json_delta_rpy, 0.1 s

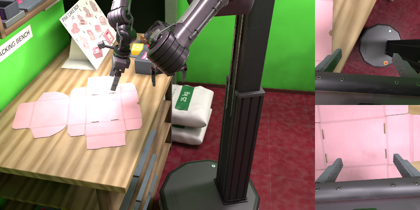R 437 -104 933, 34 0 -94, 0 -100 0, 110. L 214 -10 963, -4 -31 -95, -100 -1 5, 110. Base. Camera 434 1208 1710, -11 -81 -57, -99 15 -2

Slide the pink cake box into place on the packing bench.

{"left": {"position": {"x": 9.8, "y": 14.4, "z": -2.5}, "rotation": {"roll": 2.8, "pitch": -0.9, "yaw": -0.2}}}
